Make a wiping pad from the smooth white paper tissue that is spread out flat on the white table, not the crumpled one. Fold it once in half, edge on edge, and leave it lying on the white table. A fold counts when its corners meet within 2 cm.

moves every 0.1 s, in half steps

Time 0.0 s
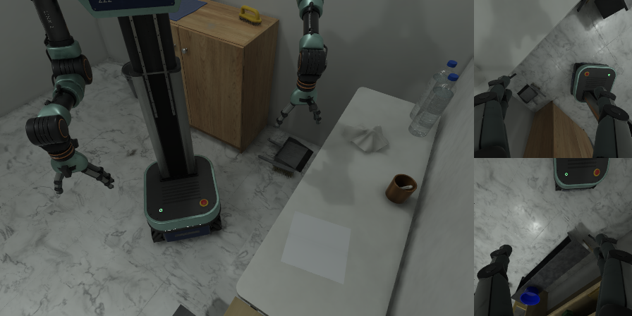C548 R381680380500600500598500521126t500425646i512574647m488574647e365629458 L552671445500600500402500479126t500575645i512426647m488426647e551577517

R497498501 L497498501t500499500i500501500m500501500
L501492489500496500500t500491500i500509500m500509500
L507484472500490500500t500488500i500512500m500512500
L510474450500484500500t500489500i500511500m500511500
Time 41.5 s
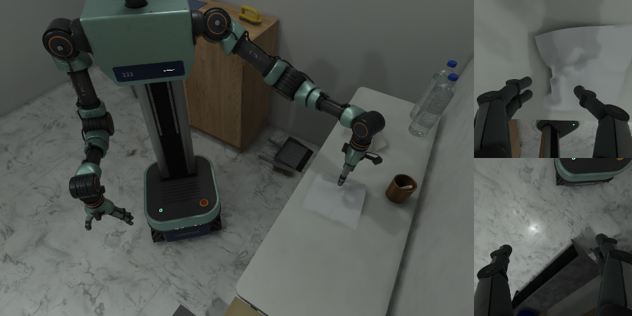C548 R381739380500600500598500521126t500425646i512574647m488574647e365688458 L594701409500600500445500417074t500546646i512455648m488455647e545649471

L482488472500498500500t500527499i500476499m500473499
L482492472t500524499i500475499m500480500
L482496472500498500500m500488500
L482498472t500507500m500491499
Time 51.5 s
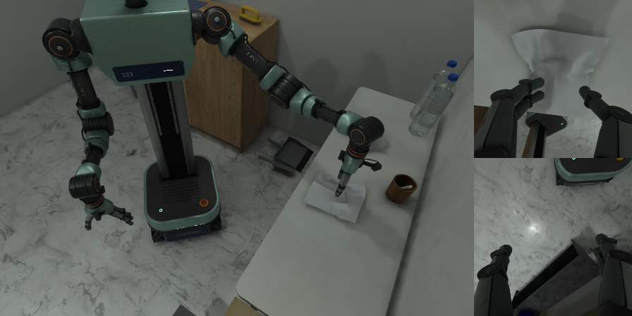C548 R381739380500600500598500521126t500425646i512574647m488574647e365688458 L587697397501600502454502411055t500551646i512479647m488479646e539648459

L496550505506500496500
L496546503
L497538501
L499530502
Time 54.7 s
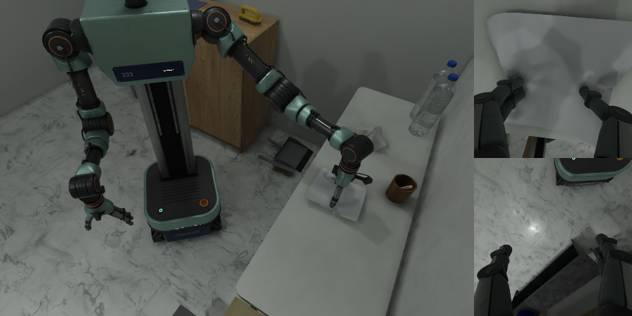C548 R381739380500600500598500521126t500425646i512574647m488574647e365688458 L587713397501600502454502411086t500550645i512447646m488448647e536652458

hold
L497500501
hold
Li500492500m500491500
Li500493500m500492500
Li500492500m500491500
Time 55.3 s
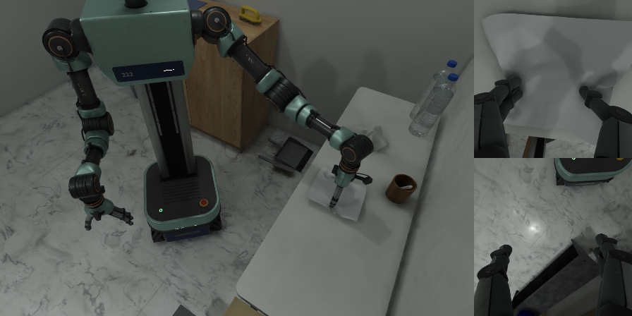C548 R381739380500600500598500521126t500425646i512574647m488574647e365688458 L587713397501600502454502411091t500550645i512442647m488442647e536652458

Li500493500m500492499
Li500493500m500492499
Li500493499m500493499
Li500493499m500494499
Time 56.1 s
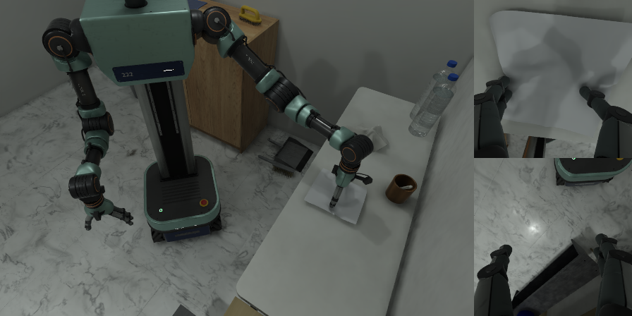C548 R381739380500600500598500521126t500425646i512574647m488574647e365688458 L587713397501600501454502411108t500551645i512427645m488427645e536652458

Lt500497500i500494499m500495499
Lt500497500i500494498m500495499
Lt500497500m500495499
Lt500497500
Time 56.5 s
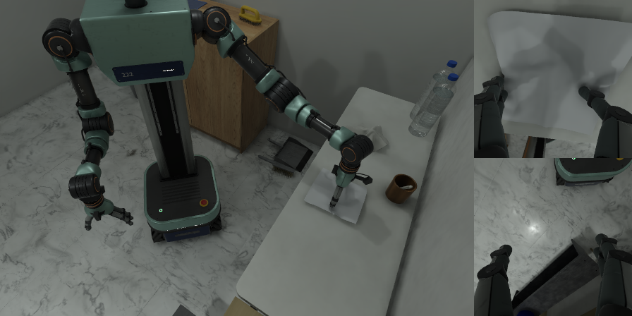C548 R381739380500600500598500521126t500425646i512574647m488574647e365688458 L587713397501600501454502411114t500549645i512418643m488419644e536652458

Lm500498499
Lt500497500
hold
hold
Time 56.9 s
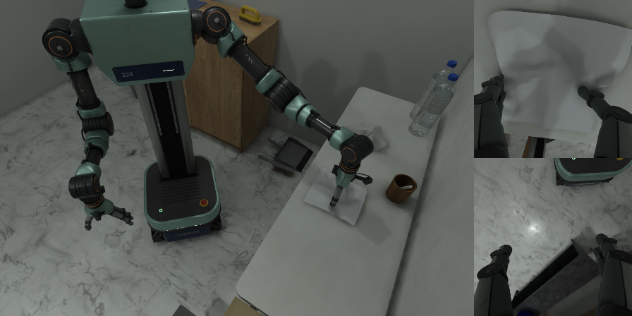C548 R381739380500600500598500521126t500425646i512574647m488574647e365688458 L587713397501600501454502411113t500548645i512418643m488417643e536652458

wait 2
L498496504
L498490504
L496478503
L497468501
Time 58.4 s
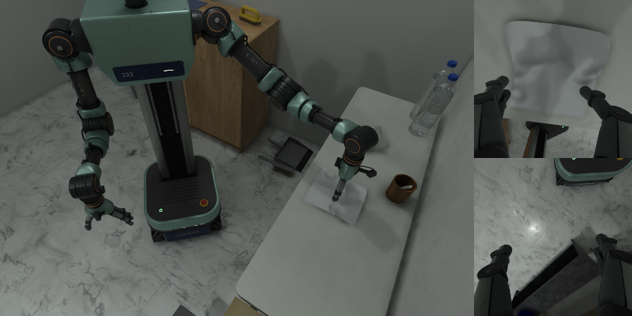C548 R381739380500600500598500521126t500425646i512574647m488574647e365688458 L587703397501600502453502412107t500552646i512429646m488429646e538650459

L505456498497504501500t500499500i500513501m500513501
L509454495498504499500i500511500m500512500
L515454492500506500500i500511500m500511500
L518456491499506502500t500499500i500511500m500511500
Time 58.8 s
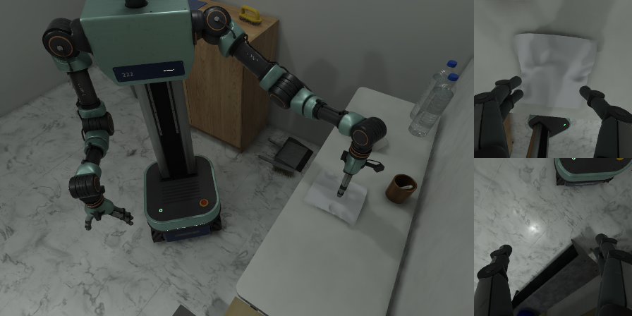C548 R381739380500600500598500521126t500425646i512574647m488574647e365688458 L590694396501600501450501413089t500551646i512445647m488446647e540646457

L519460489t500497500i500511500m500511500
L521462488498504499500t500495500i500510500m500505500
L519468487t500493500i500504500m500505500
L519472489500504500500t500504500i500500499m500501500
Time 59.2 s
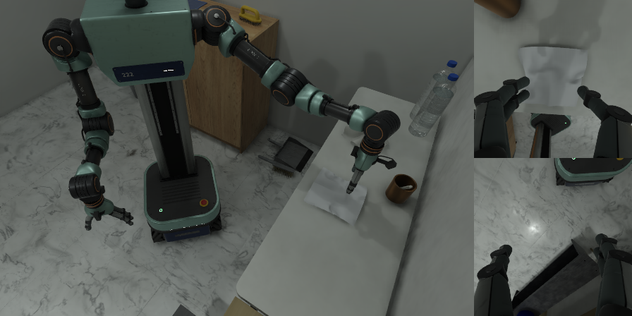C548 R381739380500600500598500521126t500425646i512574647m488574647e365688458 L595687393500600500448500415074t500547646i512456647m488455647e540637451

L510482494t500497500i500505500m500507500
Lt500500499i500502500m500502500
Lt500496500
Lt500496500i500503500m500503500
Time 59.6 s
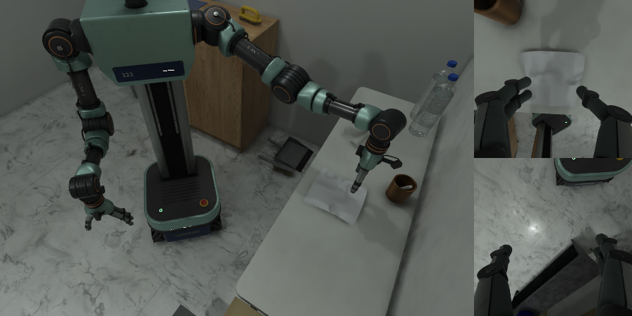C548 R381739380500600500598500521126t500425646i512574647m488574647e365688458 L596685392500600500447500416071t500546645i512458647m488458647e540633448

Lt500487499i500510499m500510499
Lt500499500i500499500m500499500
R497504501 L496502503t500502500
R497516501e501516498 L496514503e500518500
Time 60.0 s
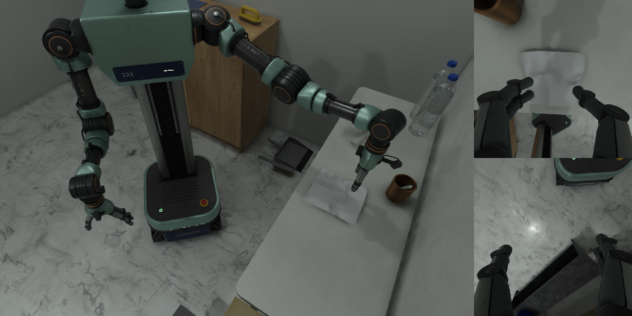C548 R381739380500600500598500521126t500425646i512574647m488574647e365688458 L596685392500600500447500415064t500541646i512460647m488460647e540633448

R499532502e501534498 L496530503e500536500
R499546502e501544498 L497544501e498544499
R500552500e501544498 L497548501e499542497
R497548501e501542498 L497546501e499542497
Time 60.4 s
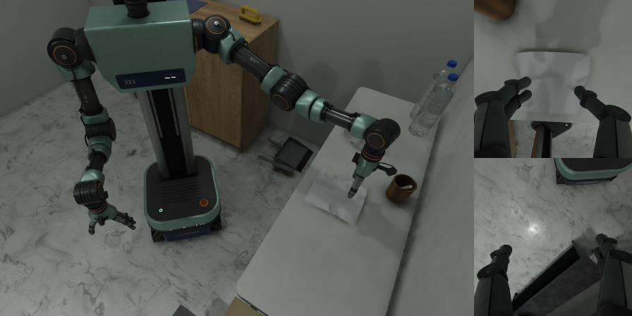C548 R381749380500600500598500521126t500425646i512574647m488574647e365696458 L596695392500600500447500415068t500543645i512458647m488458647e540642448

R497540501e501540498 L496538503e499540497
R499534502e501542498 L496532503e501540498
R499522502e502536496 L496520503e501532498
hold
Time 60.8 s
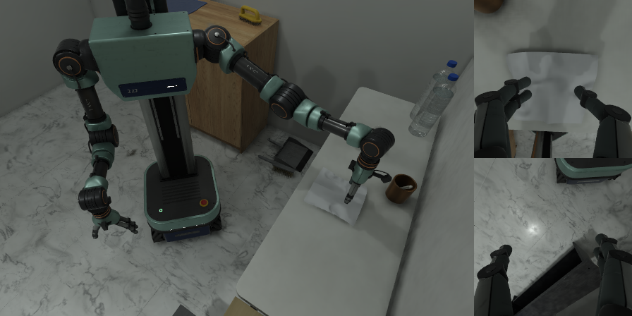C548 R381756381500600500598500521126t500425646i512574647m488574647e365705458 L596703392500600500447500415068t500543645i512458647m488458647e540651448

L499496502
hold
hold
hold
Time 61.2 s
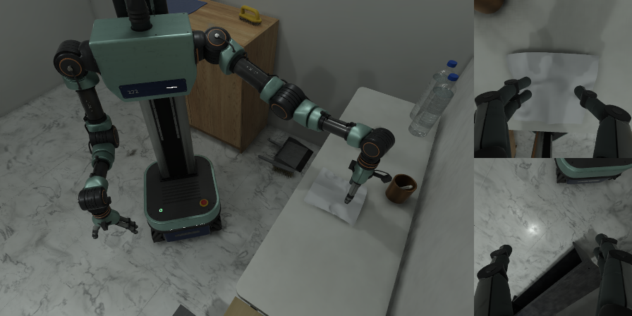C548 R381756380500600500598500521126t500425646i512574647m488574647e365705458 L596702392500600500447500415068t500543645i512458647m488458647e540651448

L496512503
L496526503501500498500
L496530505
L498528504501500498500
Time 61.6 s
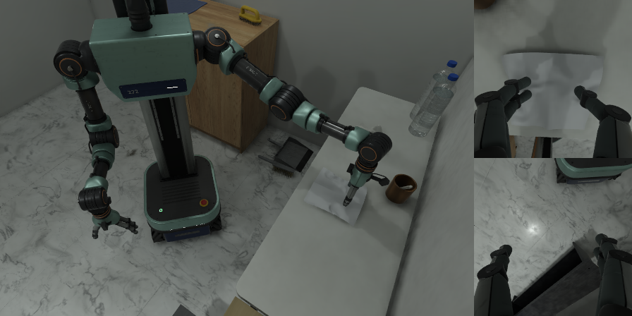C548 R381756380500600500598500521126t500425646i512574647m488574647e365705458 L596707392501600501447501415068t500543645i512458647m488458647e540652448

L498522504
L497516501
L496514503
L497512501
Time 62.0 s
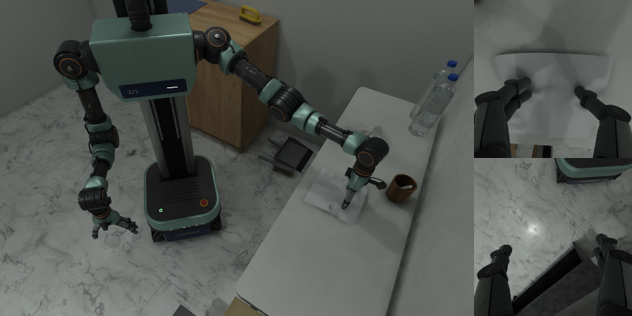C548 R381756380500600500598500521126t500425646i512574647m488574647e365705458 L596712392501600501447502415068t500543645i512458647m488458647e539653448

L497510501
L496508500
hold
L496504503t500501500
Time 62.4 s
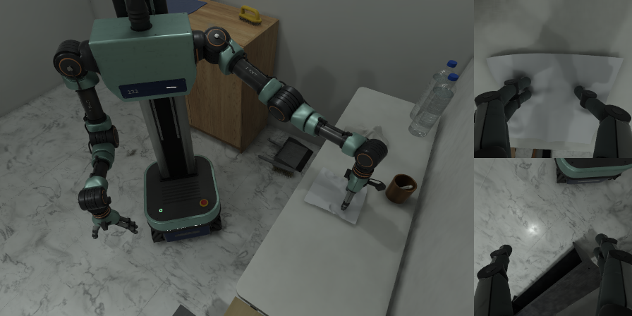C548 R381756381500600500598500521126t500425646i512574647m488574647e365705458 L596713392501600501447501415068t500542645i512458647m488458647e539653447

hold
hold
hold
L496502503m500501500
Lt500501500
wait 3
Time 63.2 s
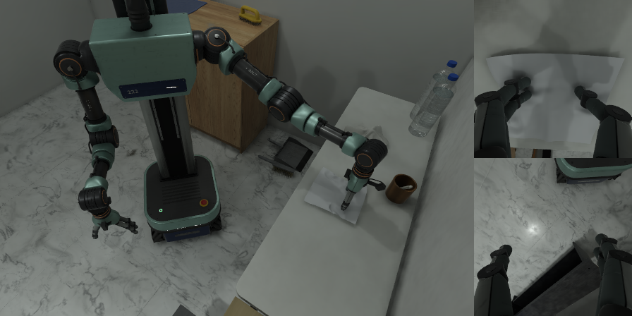C548 R381756380500600500598500521126t500425646i512574647m488574647e365705458 L596713392501600501447501415068t500543645i512458647m488458647e539653448

Lt500489500
hold
hold
Lt500490500
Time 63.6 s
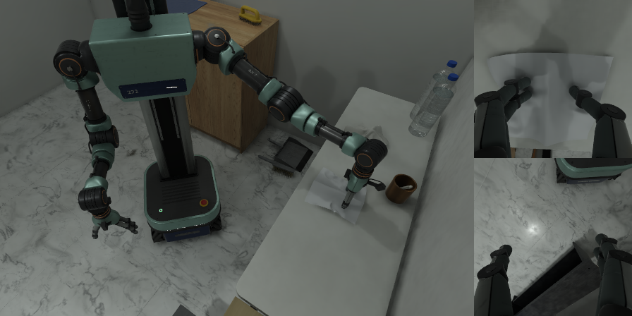C548 R381756380500600500598500521126t500425646i512574647m488574647e365705458 L596713392501600501447501415059t500533645i512458647m488458647e539653448

Lt500490500
Lt500491500
Lt500496500
Lt500503501
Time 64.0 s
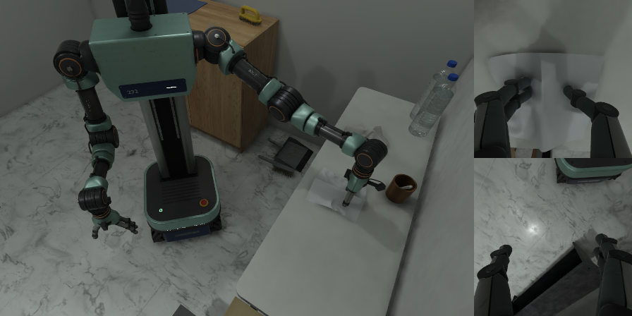C548 R381756380500600500598500521126t500425646i512574647m488574647e365705458 L596713392501600501447501415050t500525645i512458647m488458647e539653448

Lt500510501
Lt500516500
Lt500519500
Lt500518499
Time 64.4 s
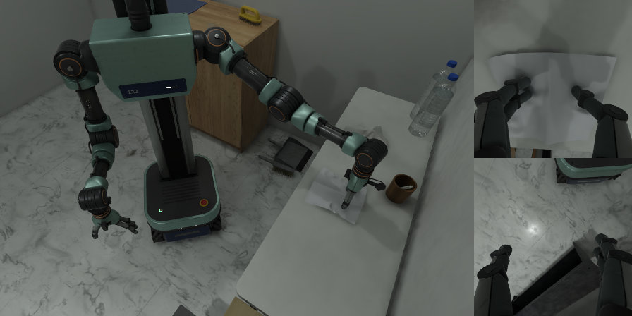C548 R381756381500600500598500521126t500425646i512574647m488574647e365705458 L596713392501600501447501415063t500538645i512458647m488459647e539653448

Lt500503500
Lt500492501
Lt500488501
Lt500490500
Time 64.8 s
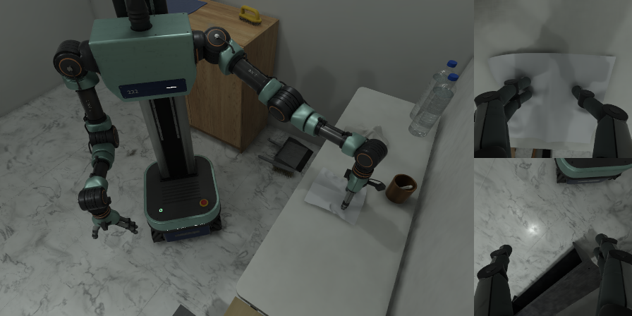C548 R381756380500600500598500521126t500425646i512574647m488574647e365705458 L596713392501600500447501415062t500537646i512458647m488459647e539653448

hold
hold
L498502504503500499500
hold
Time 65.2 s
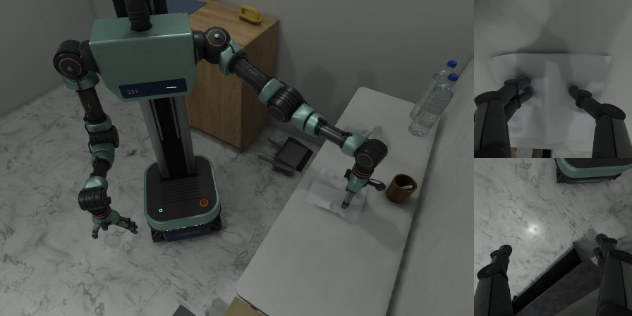C548 R381756380500600500598500521126t500425646i512574647m488574647e365705458 L596713392501600501447501416058t500534645i512458647m488459647e539653447

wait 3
Lt500497500
Lt500489500
hold
Lt500490500
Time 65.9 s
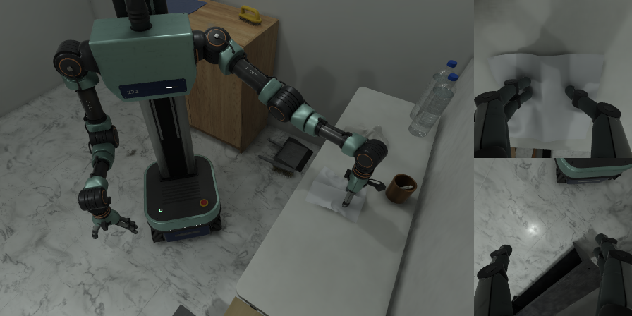C548 R381756380500600500598500521126t500425646i512574647m488574647e365705458 L596713392501600501446501416051t500526645i512458647m488459647e539653447

Lt500496500
hold
hold
Lt500500501
Lt500501502
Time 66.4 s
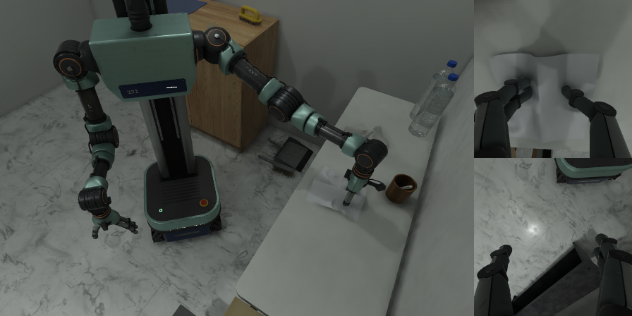C548 R381756380500600500598500521126t500425646i512574647m488574647e365705458 L596713392501600501447502416047t500522645i512458647m488459647e539653447

hold
Lt500502501
hold
Lt500503500
L498502504t500503499
L498498504t500504499
L496494503t500502500
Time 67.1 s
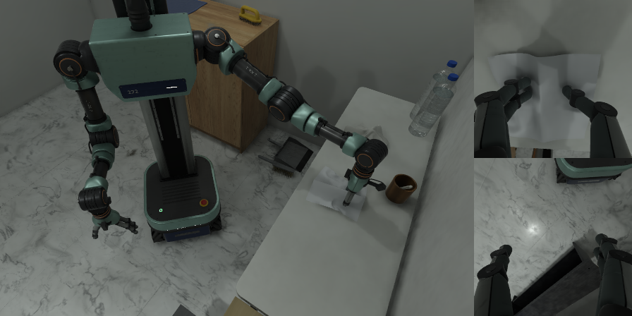C548 R381756380500600500598500521126t500425646i512574647m488574647e365705458 L596713392501600501447502416049t500524645i512458647m488459647e539652447

L496490503t500499500
L496486503
L496484503t500498500
L496486503
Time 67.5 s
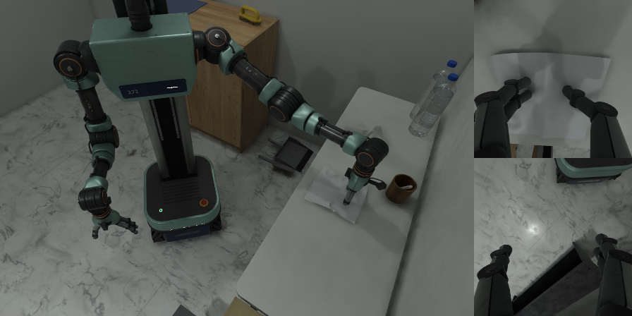C548 R381756380500600500598500521126t500425646i512574647m488574647e365705458 L596712392501600502446502416048t500523645i512458647m488459647e539653448

L498488504
L498488504
L496490503
hold
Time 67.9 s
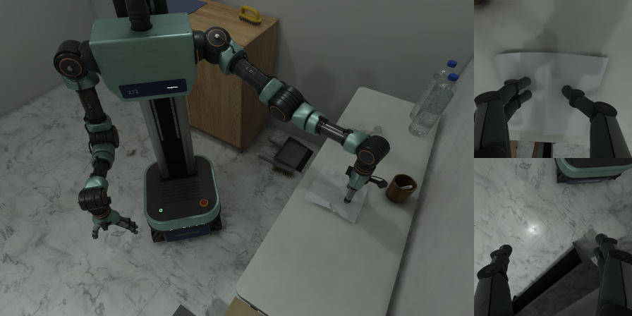C548 R381756380500600500598500521126t500425646i512574647m488574647e365705458 L596710392501600502447502416047t500523645i512458647m488459647e539653448

hold
hold
Lt500518500i500503500m500502500
hold
Lt500514500
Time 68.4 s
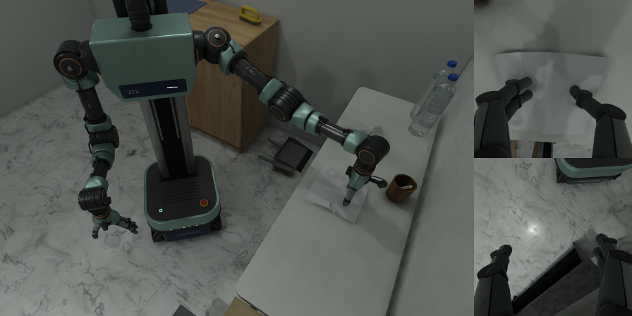C548 R381756380500600500598500521126t500425646i512574647m488574647e365705458 L596709392501600502447502416061t500537645i512460647m488460647e539653448

hold
hold
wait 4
L495498506
L490500511
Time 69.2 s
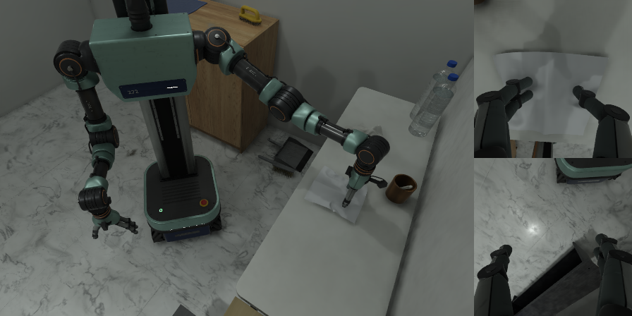C548 R381756380500600500598500521126t500425646i512574647m488574647e365705458 L596710393501600502447502416063t500540645i512460647m488460647e539654449

L491502515
L491502515499502502500
L490502513
L489504510497502501500
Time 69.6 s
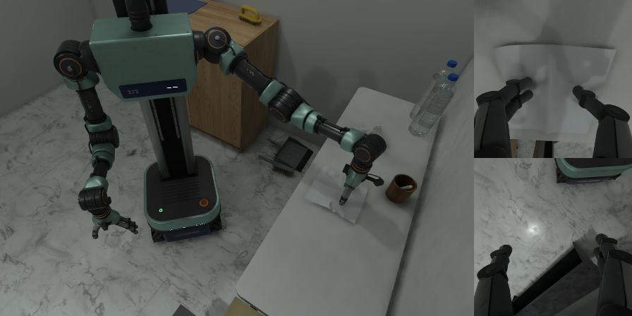C548 R381756380500600500598500521126t500425646i512574647m488574647e365705458 L594711395501600501446501416063t500540645i512460647m488460647e540658453

L491506509
L496508509
L497508505
L496508503
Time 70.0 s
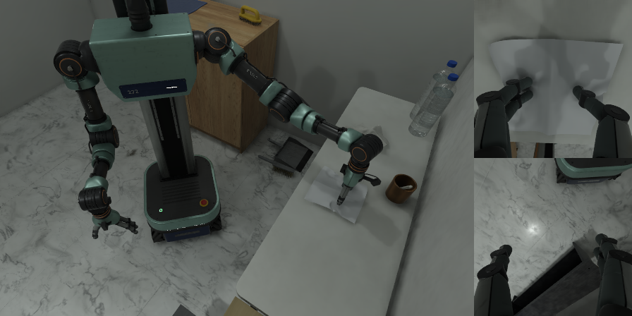C548 R381756380500600500598500521126t500425646i512574647m488574647e365705458 L594713396500600500445500416063t500540645i512460647m488460647e540661456

hold
hold
hold
hold
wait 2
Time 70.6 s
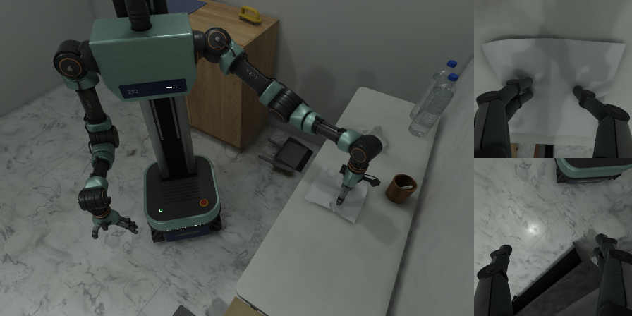C548 R381756380500600500598500521126t500425646i512574647m488574647e365705458 L593713396501600500445501416063t500540645i512461647m488460646e540661456

Lt500485500i500514500m500513500
hold
Li500512500m500513500
L499502502
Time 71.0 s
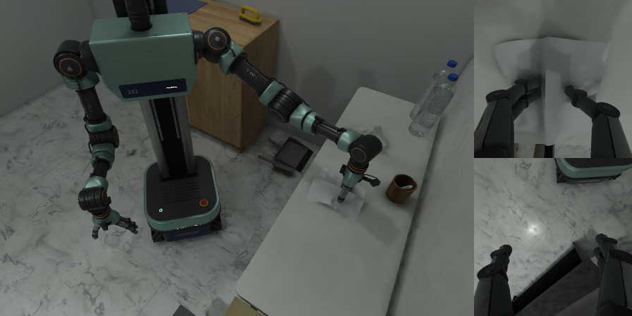C548 R381756380500600500598500521126t500425646i512574647m488574647e365705458 L593713396501600500445500416036t500526645i512473647m488473647e540661456

Li500503500
hold
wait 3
Lt500490500i500510500m500510500
hold
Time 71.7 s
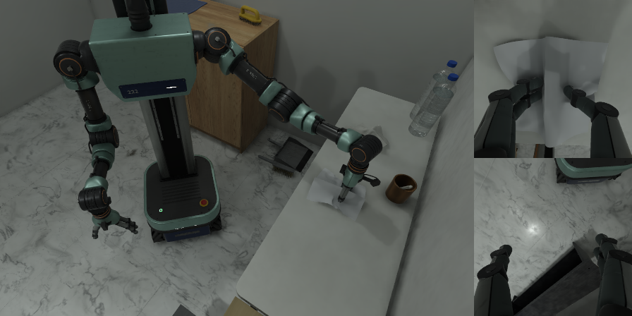C548 R381756380500600500598500521126t500425646i512574647m488574647e365705458 L593713396501600500445500416029t500523645i512477647m488477647e540661456

hold
hold
hold
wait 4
L499498502
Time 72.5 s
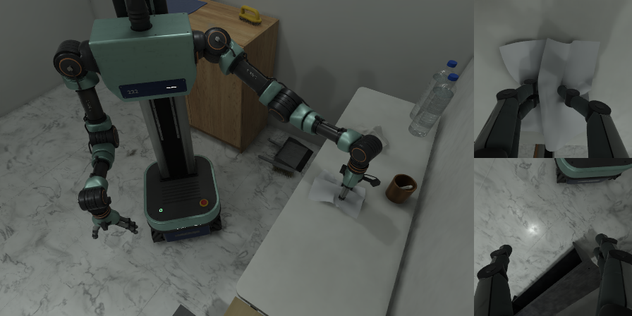C548 R381756380500600500598500521126t500425646i512574647m488574647e365705458 L593713396500600500445500416014t500516645i512485646m488485646e540661456

L499494502
L497490501
L496486503
L498486504
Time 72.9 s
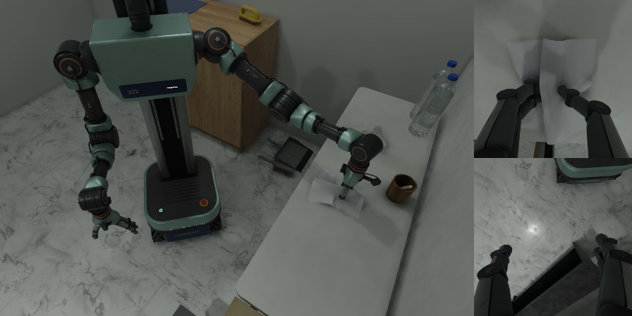C548 R381756380500600500598500521126t500425646i512574647m488574647e365705458 L593712396500600500445500416014t500516645i512485647m488485646e540661456

L498488504
L497488501
hold
L497494501
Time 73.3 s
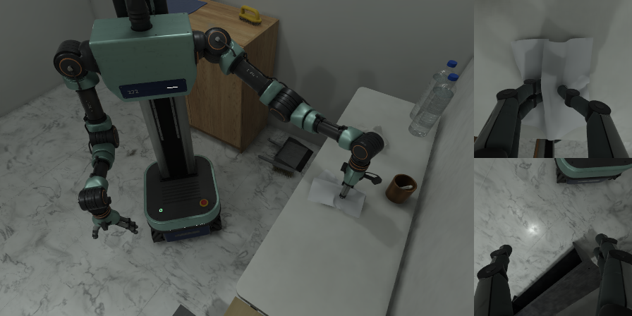C548 R381756380500600500598500521126t500425646i512574647m488574647e365705458 L593710396500600500445500416014t500516645i512485647m488485646e541660456

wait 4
Lt500495500i500505500m500505500
hold
hold
hold
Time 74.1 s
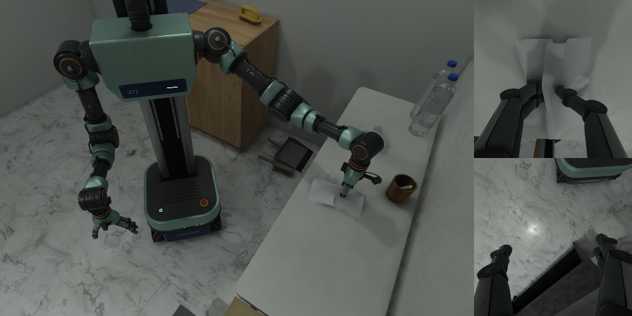C548 R381756380500600500598500521126t500425646i512574647m488574647e365705458 L593710396500600500445500416005t500511645i512490647m488490646e541660456

hold
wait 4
L499490502
L499484502
L497480501
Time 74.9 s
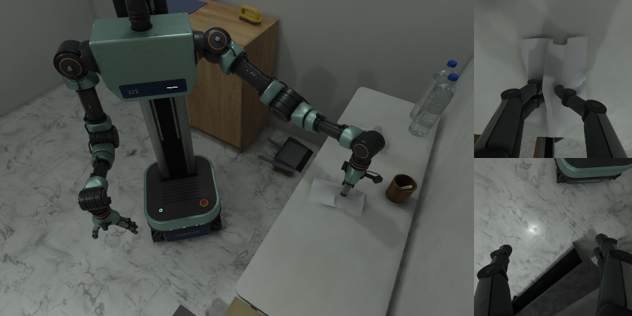C548 R381756380500600500598500521126t500425646i512574647m488574647e365705458 L594709396500600500445500416004t500511645i512490647m488490646e541660456

L497480501
L497480501
L496480503
L496480503
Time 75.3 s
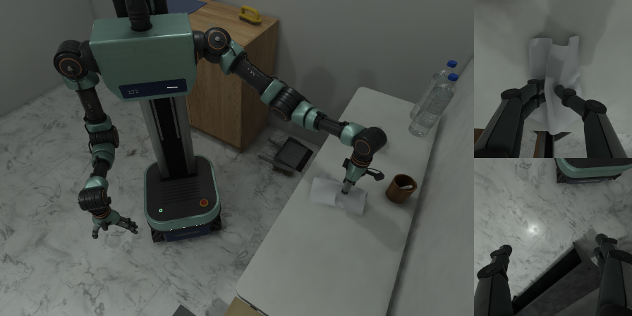C548 R381756380500600500598500521126t500425646i512574647m488574647e365705458 L593705396500600500445501416004t500511645i512490647m488490646e541659456

L499482502
L499488502
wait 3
Lt500498500i500502500m500502500
hold
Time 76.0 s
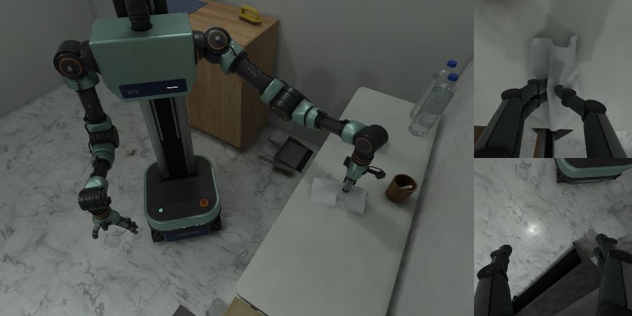C548 R381756380500600500598500521126t500425646i512574647m488574647e365705458 L594703396500600500445500416002t500510645i512491647m488491646e542658455

hold
hold
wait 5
L496488500
L496478500
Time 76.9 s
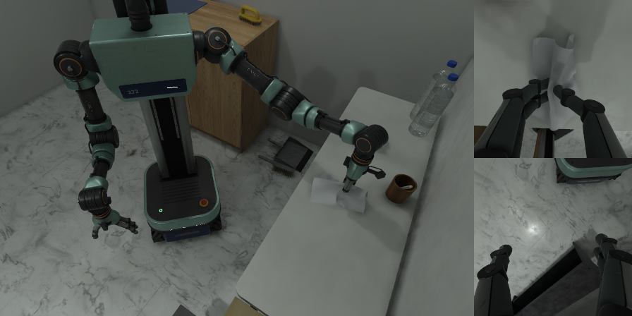C548 R381756380500600500598500521126t500425646i512574647m488574647e365705458 L593703396500600500445500416000t500509645i512492647m488492646e542658455

L496474498
L496472498
L495474497
L496472498
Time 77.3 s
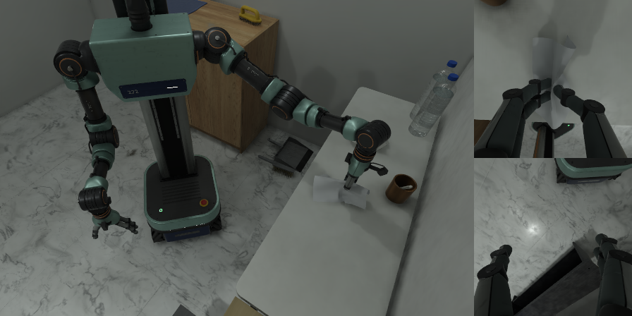C548 R381756380500600500598500521126t500425646i512574647m488574647e365705458 L593697396500600500445501416000t500509645i512492647m488492646e542656454

L496472498
L496472498
L495474497
L495478497
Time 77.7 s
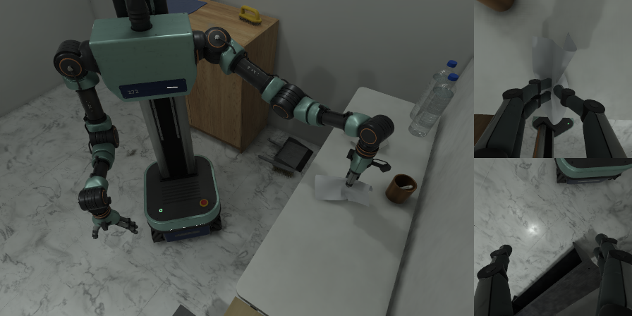C548 R381756380500600500598500521126t500425646i512574647m488574647e365705458 L593693395500600500445500416000t500509645i512492647m488492646e542654453

L496486500
hold
hold
hold
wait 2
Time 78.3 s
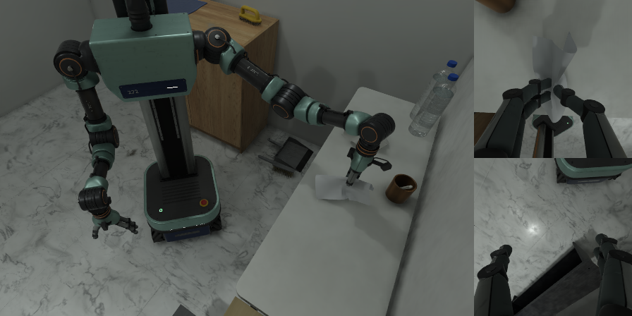C548 R381756380500600500598500521126t500425646i512574647m488574647e365705458 L592691395500600500445500416000t500509645i512492647m488492646e542654452

L498488504493500506500
L498482504484500510500
L500484504479500512500
L498490504478500514500
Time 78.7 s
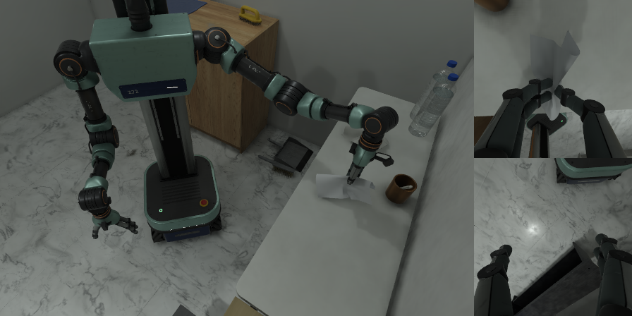C548 R381756380500600500598500521126t500425646i512574647m488574647e365705458 L593688395493599489446487417000t500509645i512492647m488492646e545653457

L499490502477500516500
L499492502477500516500
L498494504475500515500
L498494504475500515500
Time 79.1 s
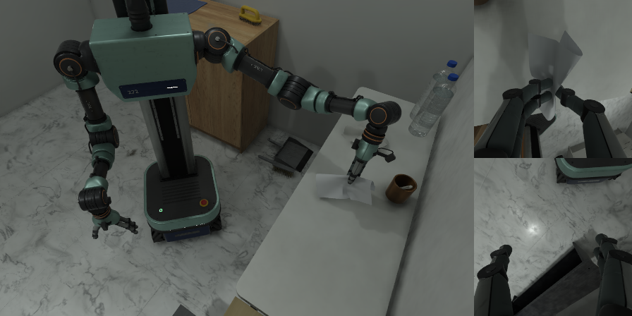C548 R381756380500600500598500521126t500425646i512574647m488574647e365705458 L592687394482594472448467421000t500509645i512492647m488492646e548653464

L498494504476500513500
L498496504478500514500
L498498504477500516500
L499498502477500516500
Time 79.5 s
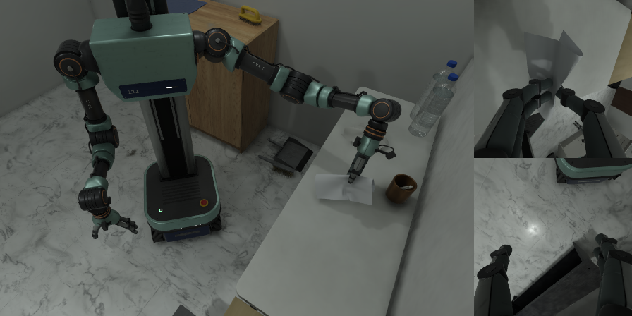C548 R381756380500600500598500521126t500425646i512574647m488574647e365705458 L592687394472586457453448428000t500509645i512492647m488492646e551653471

L499496502475500515500
L497496501475500515500
L498498504475500515500
L498500504478500514500
